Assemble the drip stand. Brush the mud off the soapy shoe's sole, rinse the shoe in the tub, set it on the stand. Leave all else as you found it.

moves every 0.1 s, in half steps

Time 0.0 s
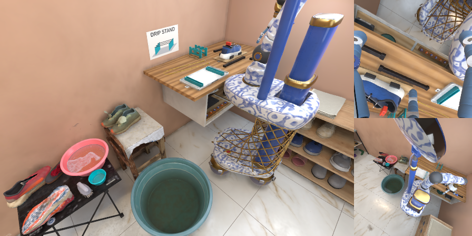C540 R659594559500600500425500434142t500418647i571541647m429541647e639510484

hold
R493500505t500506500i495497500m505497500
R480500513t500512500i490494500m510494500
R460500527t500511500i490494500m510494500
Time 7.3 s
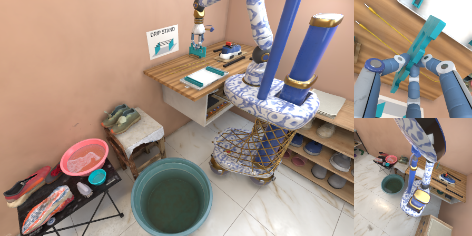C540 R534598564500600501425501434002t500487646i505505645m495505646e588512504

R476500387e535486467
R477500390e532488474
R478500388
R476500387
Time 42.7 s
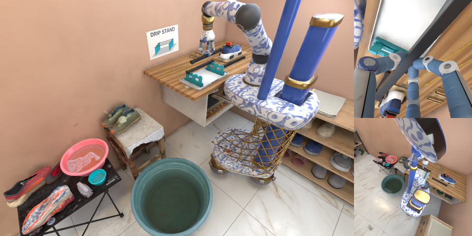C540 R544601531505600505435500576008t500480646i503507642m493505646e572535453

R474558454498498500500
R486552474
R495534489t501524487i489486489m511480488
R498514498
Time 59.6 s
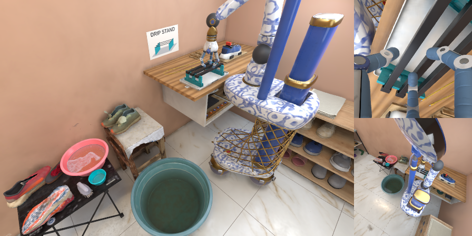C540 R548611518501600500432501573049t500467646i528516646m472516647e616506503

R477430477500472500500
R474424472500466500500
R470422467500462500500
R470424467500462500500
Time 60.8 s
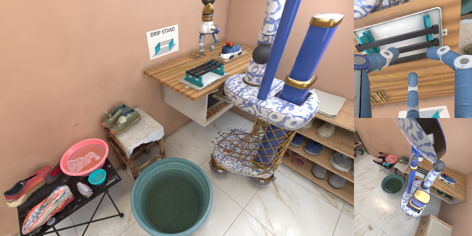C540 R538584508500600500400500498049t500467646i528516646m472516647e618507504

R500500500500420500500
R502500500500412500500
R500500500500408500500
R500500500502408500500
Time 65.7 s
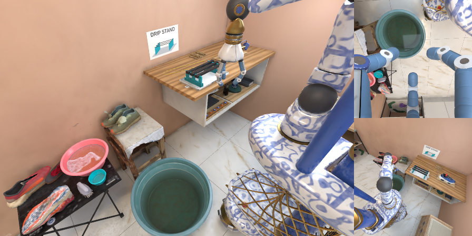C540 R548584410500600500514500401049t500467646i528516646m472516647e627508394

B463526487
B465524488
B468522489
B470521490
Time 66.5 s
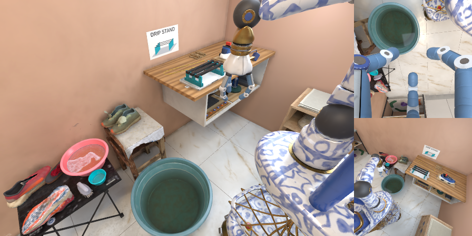C540 R547584384500600500508500400049t500467646i528516646m472516647e624508364

B485511494
B488508496
B491506497
B494504498
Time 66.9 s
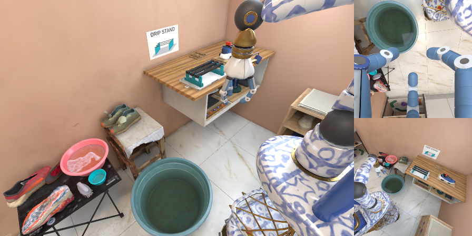C540 R546584379500600500506500400049t500467646i528516646m472516647e624508357

hold
B499502500
B498504499
B496508497
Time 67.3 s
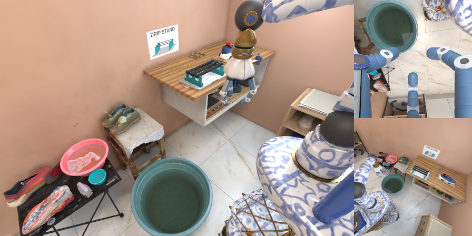C540 R546584378500600500506500400049t500467646i528516646m472516647e623508356

B495512496
B494516494
B492519493
B490522492
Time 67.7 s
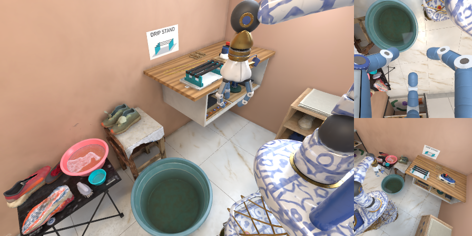C540 R542584374500600500504500400049t500467646i528516646m472516647e619508351

B489525492
B488528491
B487531489
B486534488
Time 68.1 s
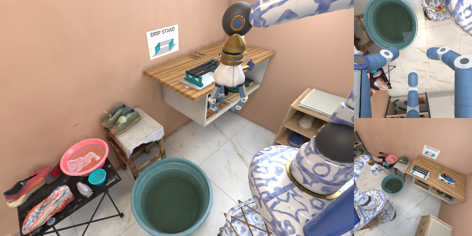C540 R536584368500600500502500400049t500467646i528516646m472516647e611508342

B484536487
B483538487
B483540486
B483542486
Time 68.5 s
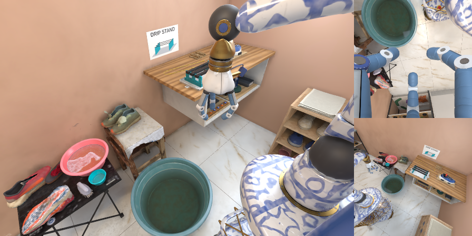C540 R525584358500600500498500400049t500467646i528516646m472516647e600508330

B482543485
B481544485
B481545485
B481546485
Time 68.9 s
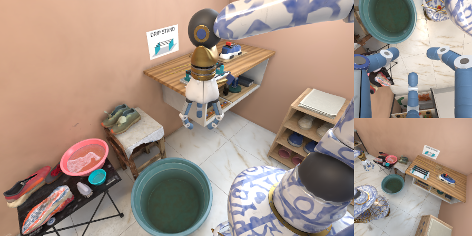C540 R514584349500600500494500400049t500467646i528516646m472516647e586508317

B481546484
B480546484
B480545484
B481545484
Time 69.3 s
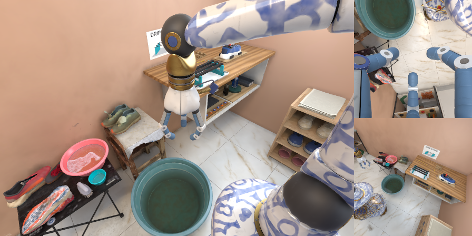C540 R499584338500600500489500401049t500467646i528516646m472516647e572508304

B482544485
B482543485
B482542486
B483540486
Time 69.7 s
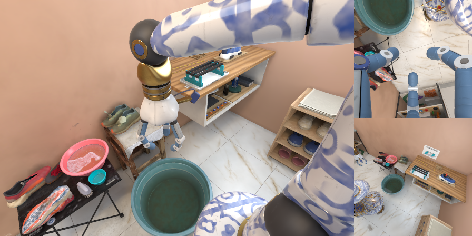C540 R487584329500600500485500401049t500467646i528516646m472516647e557508292

B484538487
B485535487
B486533488
B487531490
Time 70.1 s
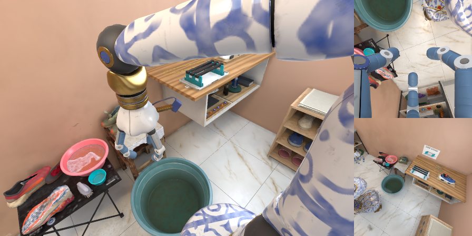C540 R476584323500600500481500402049t500467646i528516646m472516647e545508282

B488528491
B489525491
B490522492
B492519494
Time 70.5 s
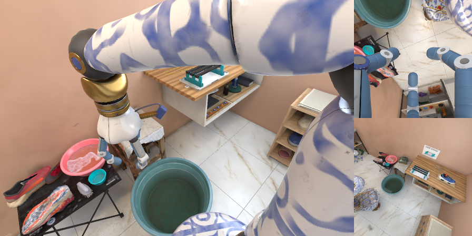C540 R468584318500600500479500402049t500467646i528516646m472516647e536508276

B493515495
B495512496
B496508497
B498505498
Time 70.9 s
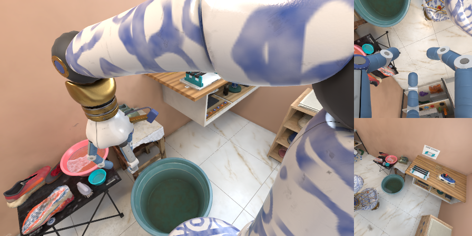C540 R463584316500600500477500403049t500467646i528516646m472516647e531508273

hold
B501505498
B501512495
B502520491
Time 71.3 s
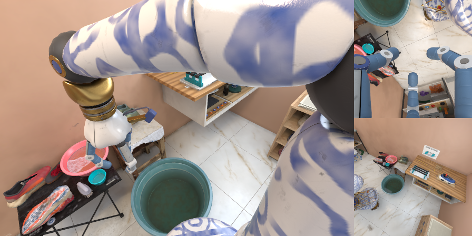C540 R463584316500600500477500403049t500467646i528516646m472516647e529508273

B502526489
B503532486
B504538483
B505543481
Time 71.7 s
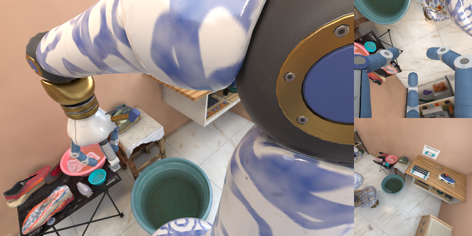C540 R452584318500600500473500404049t500467646i528516646m472516647e517508272

B505547479
B505551478
B505554476
B506556475
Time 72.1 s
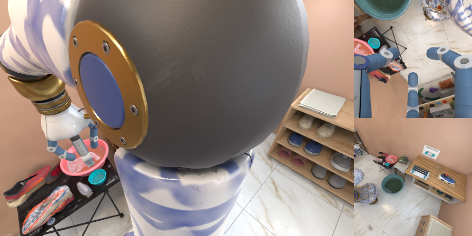C540 R435584322500600500467500406049t500467646i528516646m472516647e498508272

B506557475
B507557475
B506556475
B506555475
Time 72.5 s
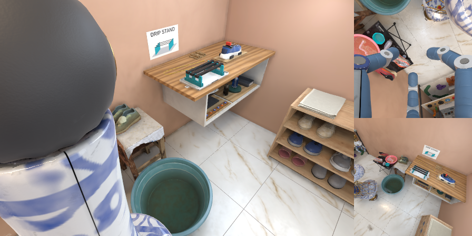C540 R417584328500600500460500408049t500467646i528516646m472516647e476508274

B505554476
B505551478
B505546480
B505541482
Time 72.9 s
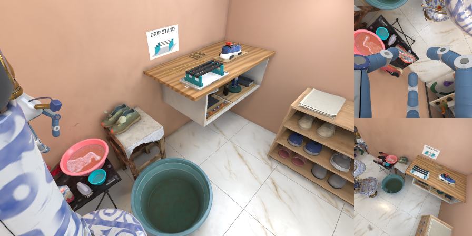C540 R401584335500600500454500411049t500467646i528516646m472516647e457508277

B504537484
B503531486
B502525489
B502518492
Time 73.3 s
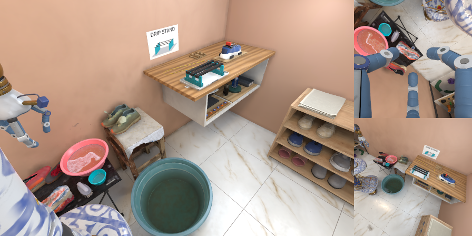C540 R393584339500600500451500413049t500467646i528516646m472516647e445508279

B501511495
hold
hold
hold
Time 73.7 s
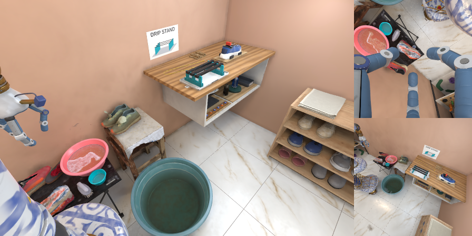C540 R390584340500600500450500414049t500467646i528516646m472516647e442508280

hold
hold
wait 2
R500504500
R500514500e500514500
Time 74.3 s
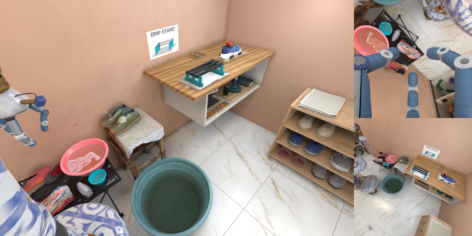C540 R390584341500600500450500414049t500467646i528516646m472516647e442507280

R500524500e500526500
R500532500e502536500
R500538500e500540500
R500546500e498544500
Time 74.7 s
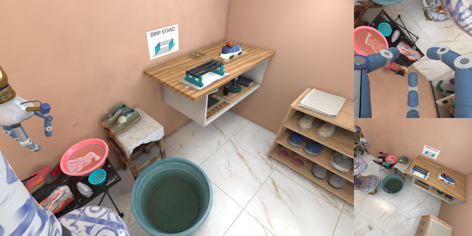C540 R390591341500600500450500414049t500467646i528516646m472516647e442514280

R500554500e496544499
R500550500e498544500
R500546500e500544500
R500542500e502544500
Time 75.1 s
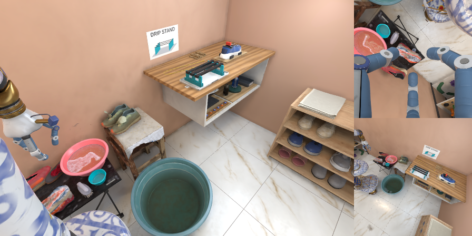C540 R390601340500600500450500414049t500467646i528516646m472516647e441523280

R500544500e500544500
R500544500e500544500
R500542500e500544500
R500542500e500544500
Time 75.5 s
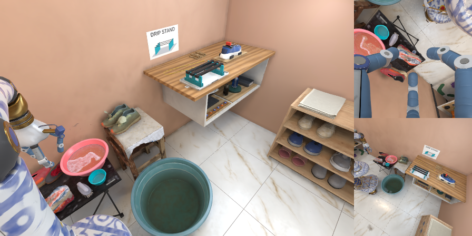C540 R390611340500600500450500414049t500467646i528516646m472516647e441532280

R500542500e502544500
R500544500e500544500
R502542500e500544500
R500542500e500544500
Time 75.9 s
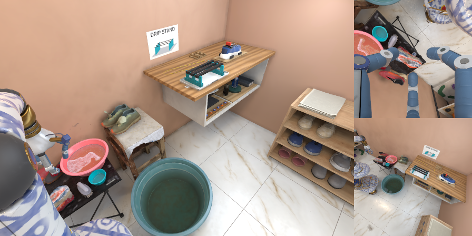C540 R390620340500600500450500414049t500467646i528516646m472516647e442542280

R500544500e500544500
R500542500e500544500
R500542500e500544500
R500542500e500544500
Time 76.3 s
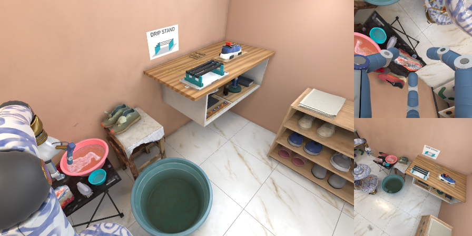C540 R390629340500600500450500414049t500467646i528516646m472516647e442551280

R500544500e500544500
R500544500e500544500
R500544500e500544500
R500542500e500544500
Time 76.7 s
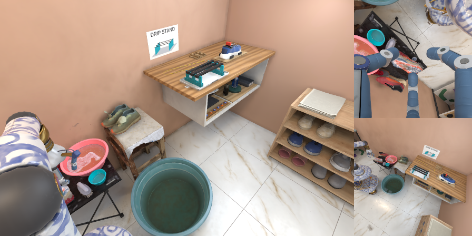C540 R390638341500600500450500414049t500467646i528516646m472516647e441560280

R500542500e502544500
R500542500e502544500
R500542500e502544500
R500536500e502544500
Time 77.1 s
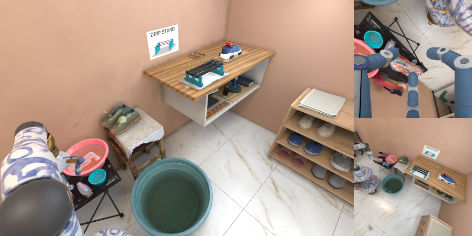C540 R390647340500600500450500414049t500467646i528516646m472516647e442569280

R502528500e504540501
R502518500e502526500
hold
hold
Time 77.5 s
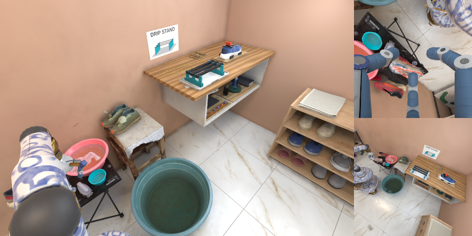C540 R390651341500600500450500414049t500467646i528516646m472516647e442575280

hold
hold
R491510507
R482522516
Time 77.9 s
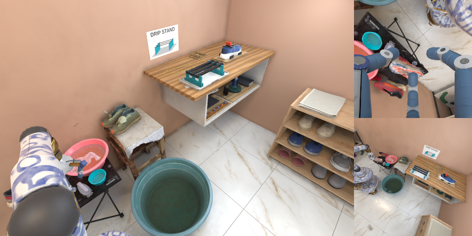C540 R390652341500600500450500414049t500467646i528516646m472516647e441574280

R465540529
R453552544500502500500
R442562554502502500500
R439568560
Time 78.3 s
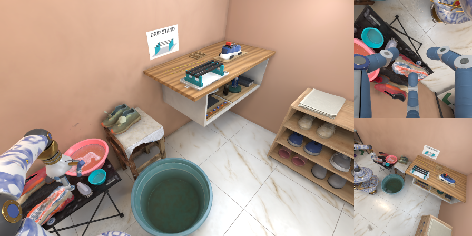C540 R382660347500600499449499414049t500467646i528516646m472516647e411576277

R439572560502502500500
R437572560
R437572558
R437572558502502502500
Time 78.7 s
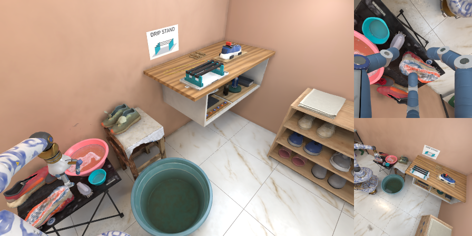C540 R368677361501600499448500414049t500467646i528516646m472516647e388587287

R439574556e436562553
R442576552e442566550
R451584546e451564547
R460590537502502502500e461562545
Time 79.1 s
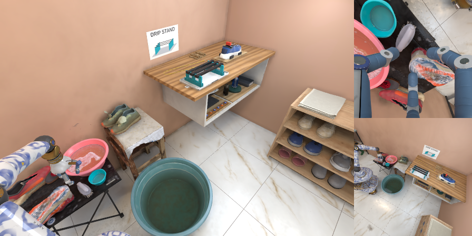C540 R356693372501600499448500415049t500467646i528516646m472516647e375601298

R472594524e469554536
R482590516e476548529
R489570507
R495546503
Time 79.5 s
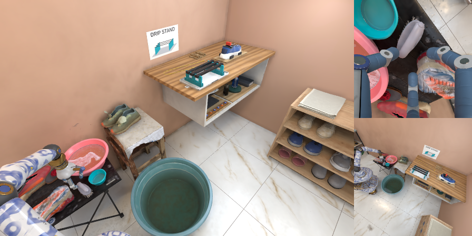C540 R352711376501600499447500415049t500467646i528516646m472516647e370612305

R500520500
hold
hold
hold
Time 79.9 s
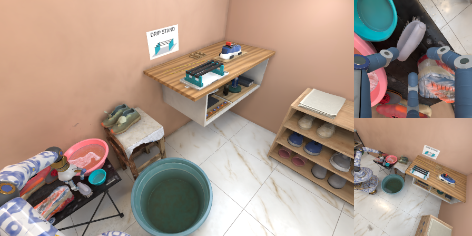C540 R352714376500600500447500415049t500467646i528516646m472516647e370612305

R500506500500502500500
R500514502
R498526502
R498534502502502500500
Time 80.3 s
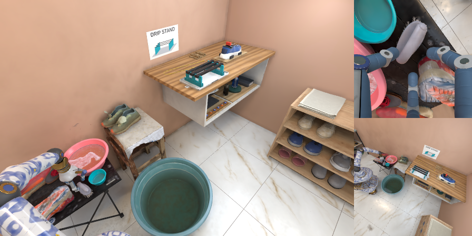C540 R352717376500600500446500416049t500467646i528516646m472516647e369614306

R500538502
R502538502
R502536502e491522509
R502532502t500502500i498499500m503498499e491520507
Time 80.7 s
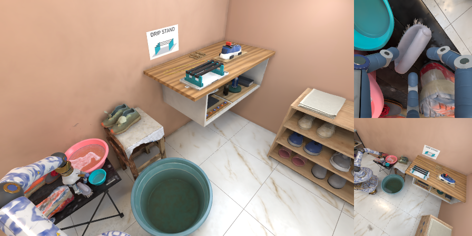C540 R352725376500600500445500416049t500467646i528516646m472516647e367618308

R502526502t500505500i496498500m505497499e493518507
R503522505m505497500
R502516502t500505500i496498500m504498500
R502510502t500504500i496498500m504498500
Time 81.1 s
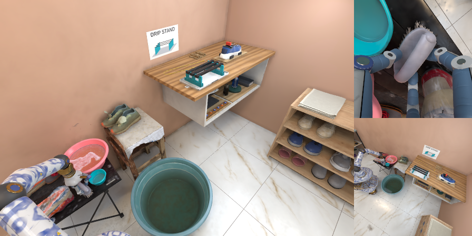C540 R352730377500600500445500416038t500473646i524514646m477513646e366621310

R500504502t500504500i497498500m504498500
Rt500504500i497498500m504498500
Rt500504500i496498500m504498500
Rt500504500i496498500m504498500
